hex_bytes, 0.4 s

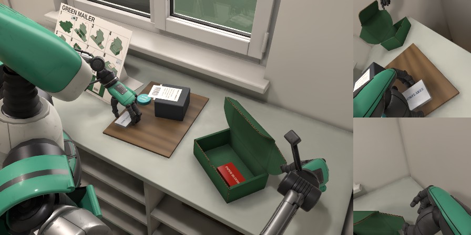R 309 649 554, -16 69 70, 97 0 22, 24, tips 15 19 124, 15 74 126, 6 43 74, -10 40 66, -21 39 59. L -181 815 921, 0 100 -1, -88 1 48, 62, tips 15 -9 124, 23 -85 125, 6 -86 125, -10 -40 66, -21 -39 59. Base. Camera 1618, 1 66 75, 100 -1 0

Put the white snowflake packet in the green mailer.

800800800800800800BF38008008008008008008008008008008008008008008008088037F18008008008227FC7D580080084A8007FC8467FD800800800800800800800800800
